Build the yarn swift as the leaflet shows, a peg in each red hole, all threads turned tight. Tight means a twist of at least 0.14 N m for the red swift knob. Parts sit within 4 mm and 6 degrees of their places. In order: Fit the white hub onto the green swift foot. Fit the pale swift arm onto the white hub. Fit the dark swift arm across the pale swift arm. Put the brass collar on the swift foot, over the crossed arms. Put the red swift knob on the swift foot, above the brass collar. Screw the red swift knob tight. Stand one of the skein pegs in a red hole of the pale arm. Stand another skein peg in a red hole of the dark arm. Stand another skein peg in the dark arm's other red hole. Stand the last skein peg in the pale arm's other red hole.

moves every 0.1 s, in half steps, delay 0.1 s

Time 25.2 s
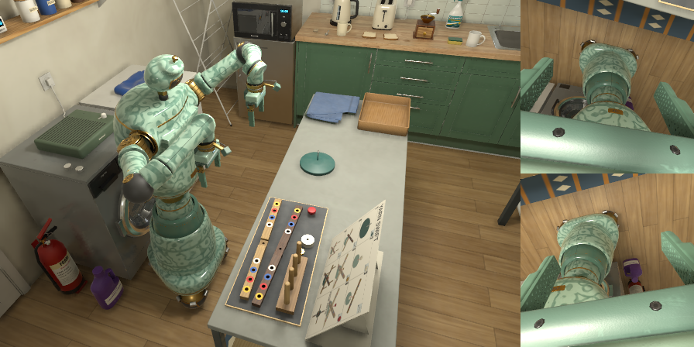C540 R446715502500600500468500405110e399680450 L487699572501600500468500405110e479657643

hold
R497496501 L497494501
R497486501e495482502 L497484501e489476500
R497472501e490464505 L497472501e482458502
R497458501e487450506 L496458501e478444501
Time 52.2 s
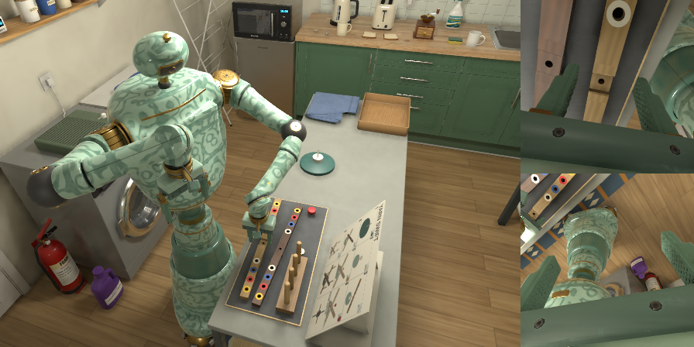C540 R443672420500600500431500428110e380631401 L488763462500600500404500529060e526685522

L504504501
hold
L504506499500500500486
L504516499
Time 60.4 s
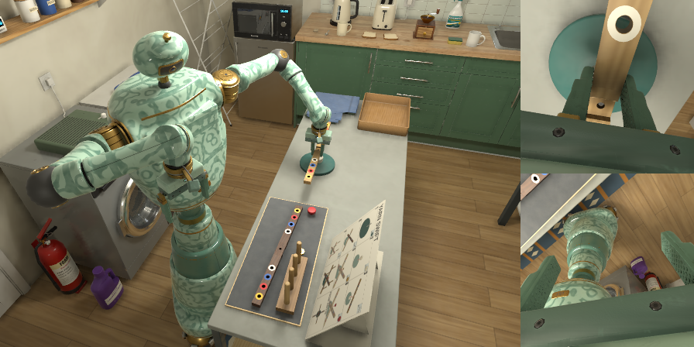C540 R443672420500600500431500428110e380631401 L557758582502600500406502533030e517659619

L504510501
hold
hold
L504506501
L504508501
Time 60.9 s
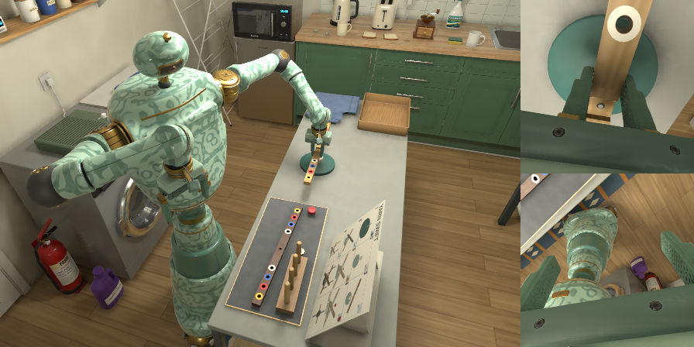C540 R443672420500600500431500428110e380631401 L557759582502600500406502533030e518659619

L504510501
L504512501
hold
hold
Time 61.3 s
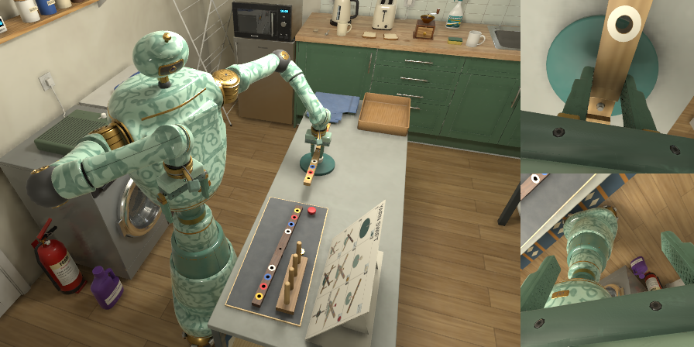C540 R443672420500600500431500428110e380631401 L556760582502600500406501533030e518659618

hold
L506510502
L506518502
L504526501
L504528501
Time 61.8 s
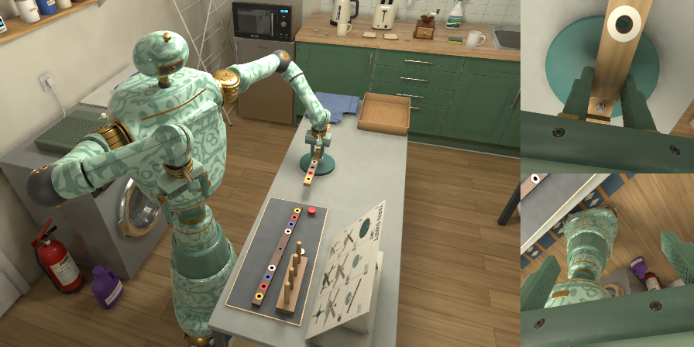C540 R443672420500600500431500428110e380631401 L557762582502600500406502533030e519660618

L504524501
L504518501
L506512502
L506506502500502500500
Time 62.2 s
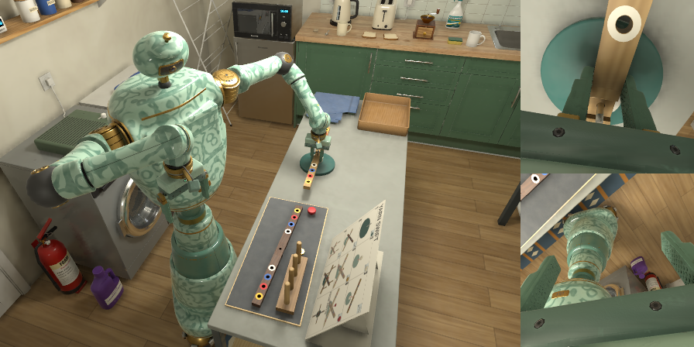C540 R444672420500600500431500428110e380631401 L556766582502600500406501533030e521661616

hold
hold
L504506501
hold
L504506501499500502516
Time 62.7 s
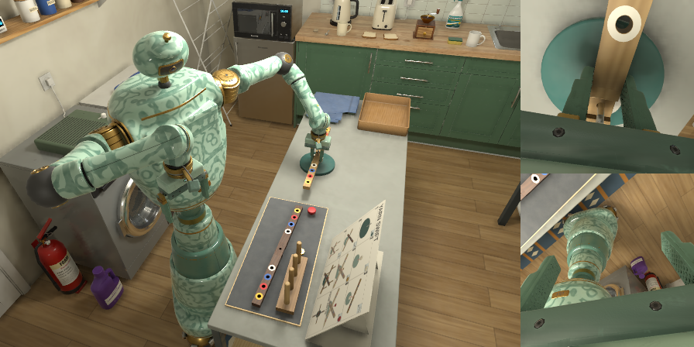C540 R443672420500600500431500428110e380631401 L557766582502600500406502534030e521661616

hold
hold
hold
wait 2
L504496501502504501500
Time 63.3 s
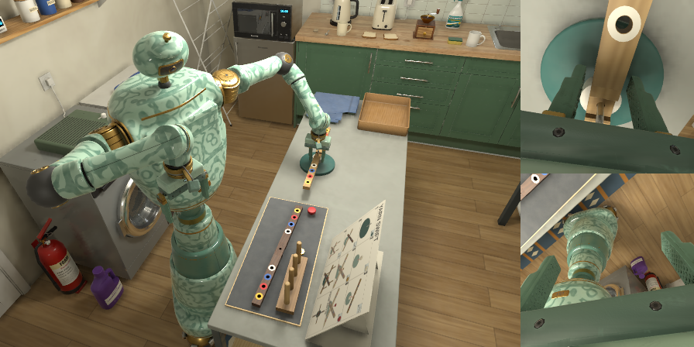C540 R443672420500600500431500428110e380631401 L556766582502600499406502534046e521661616

L504484499502508501500
L502474494499516502500
L498466487499526502500
L494460475499534502500
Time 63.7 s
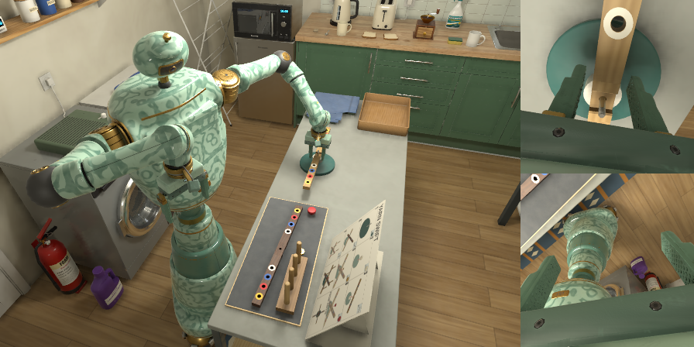C540 R443672420500600500431500428110e380631401 L556761581502600499409502541046e519660617

L492460468501538503500
L489464458501538503500
L487468453499538502500
L485472448499540502500
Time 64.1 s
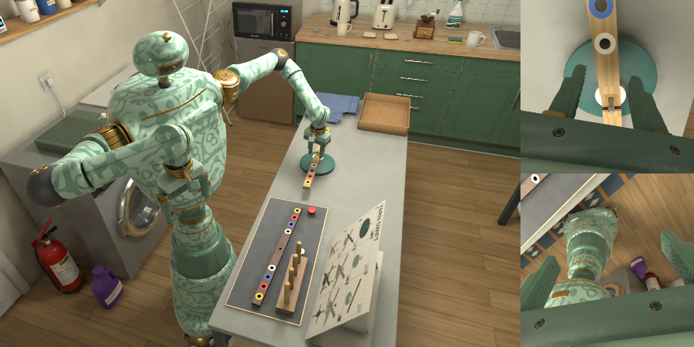C540 R443672420500600500431500428110e380631401 L553752573501600500423501564046e517658619

L483478447499540502500
L483482445499540502500
L482484443501538503500
L483484441502538501500
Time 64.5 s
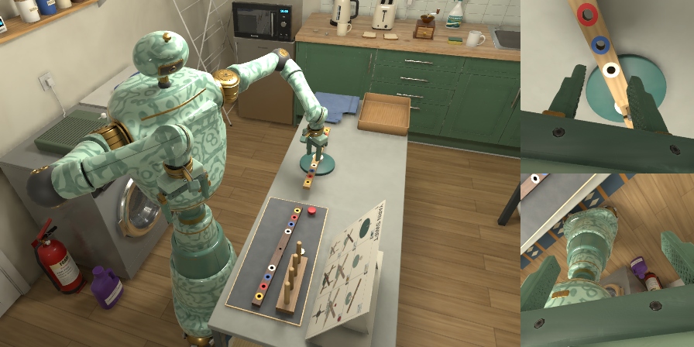C540 R443672420500600500431500428110e380631401 L549746562501600500445501583046e518658618

L482488443500540500500
L482490443499540502500
L480490442499538502500
L481490440499538502500
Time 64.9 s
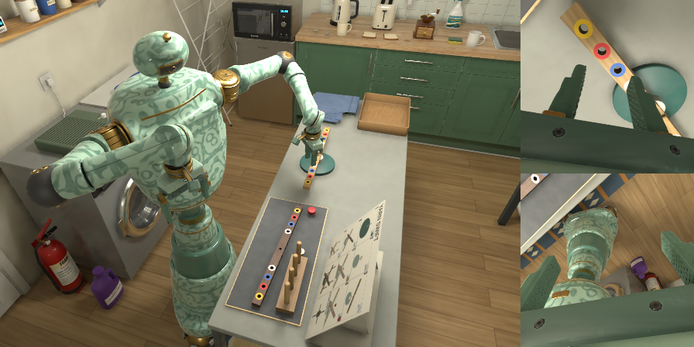C540 R443672420500600500431500428110e380631401 L544742550501600500471500596046e523659614

L481494440499540502500
L481496440501540503500
L481496440501538503500e532504456
L481496440499540502500e533500450
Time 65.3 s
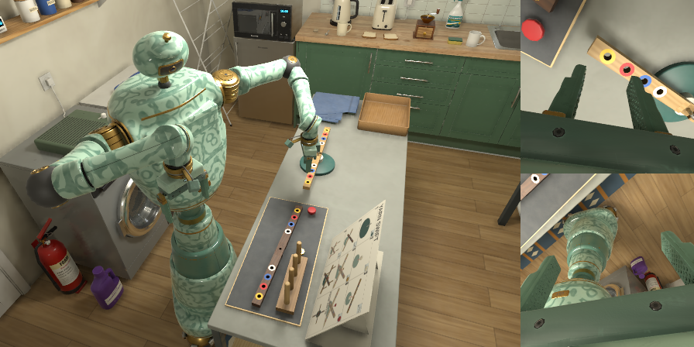C540 R443672420500600500431500428110e380631401 L538740538501600500499500600046e528661607

L481496440500540500500
L479498440500540500500
L481500440499538502500
L481500440499538502500
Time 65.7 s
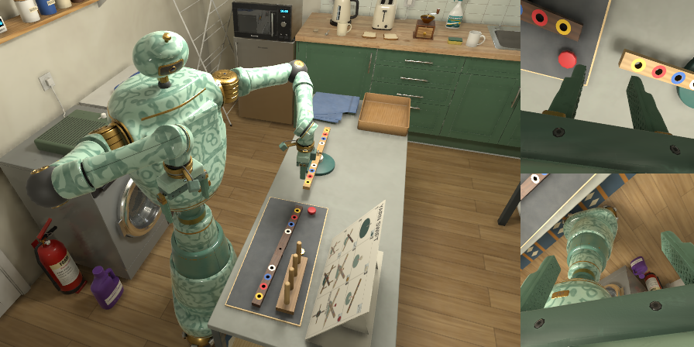C540 R443672420500600500431500428110e380631401 L533738526501600500527499596046e534662597

L481502440499540502500
L481502440499540502500
L479504440499538502500
L479504440500538500500
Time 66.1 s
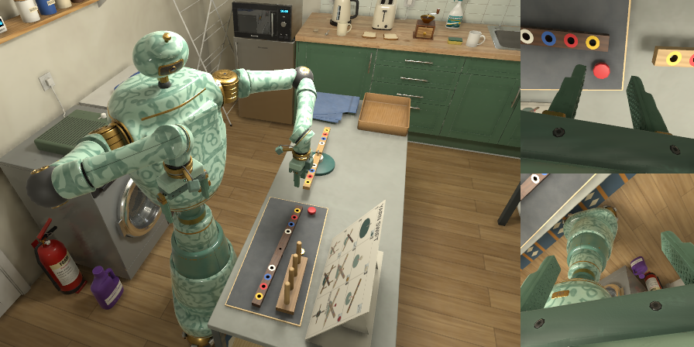C540 R443672420500600500431500428110e380631401 L528738513501600500553500585046e539664585

L482506438500540500500
L482508438499540502500
L480510438499540502500
L481512440500538500500
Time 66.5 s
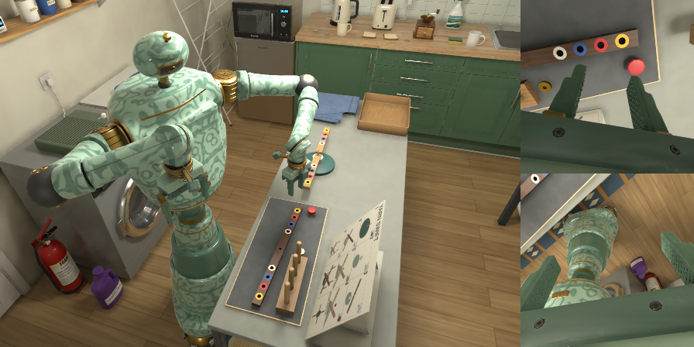C540 R443672420500600500431500428110e380631401 L523738501500600500575500566046e542666572

L481514440500538500500e503502414
L483516441499538502500
L483520441499540502500
L482524443499540502500
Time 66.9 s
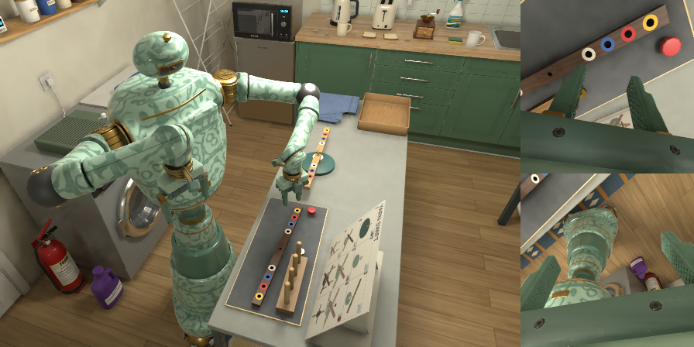C540 R443672420500600500431500428110e380631401 L518741489500600500590500543046e542668558

L481528445500540500500
L483534447500540500500
L486538450499538502500
L488546455499538502500
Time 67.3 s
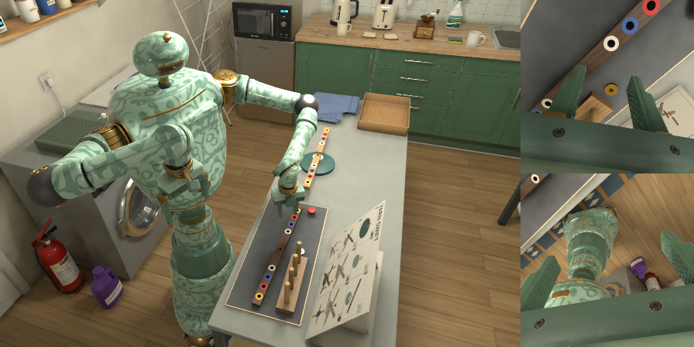C540 R443672420500600500431500428110e380631401 L513746477501600501599499515046e540673546

L491552461499540502500
L494558470497540501500
L495560479497536501500
L498556489500530500500
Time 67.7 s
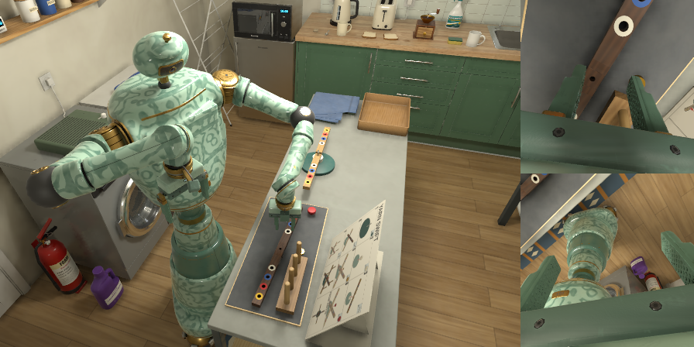C540 R443672420500600500431500428110e380631401 L511757470500600501599500487046e535680538

L500548494500526500500
L503534497500518500500
L503524499499510502500
hold
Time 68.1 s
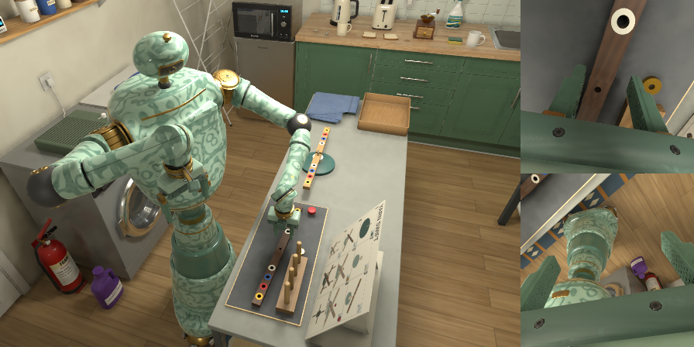C540 R443672420500600500431500428110e380631401 L510765468500600501596500471046e532686535

hold
L504504499
L504504499500500500500
L503506499
L501514498500504500500
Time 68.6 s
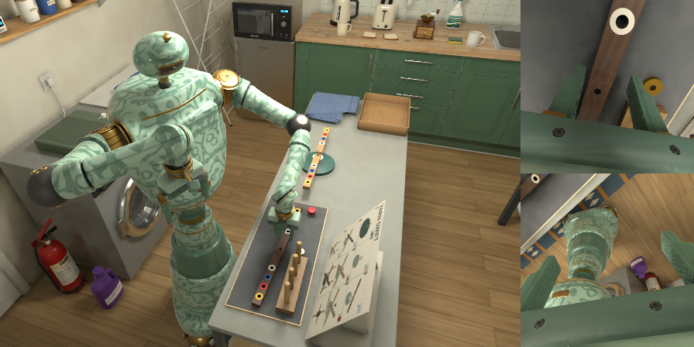C540 R443672420500600500431500428110e380631401 L510765469500600501595500470046e532687535

L499526496500508500500
L499542496498512499500
L501552496498514499500
L500546500500510500500
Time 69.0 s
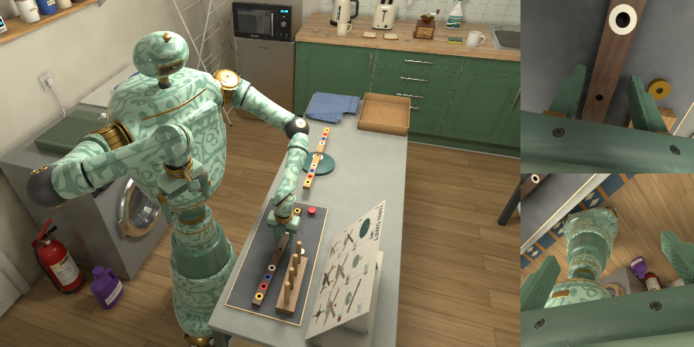C540 R443672420500600500431500428110e380631401 L510771468500600500593500464046e530689534

L503530499
L503516499
hold
hold
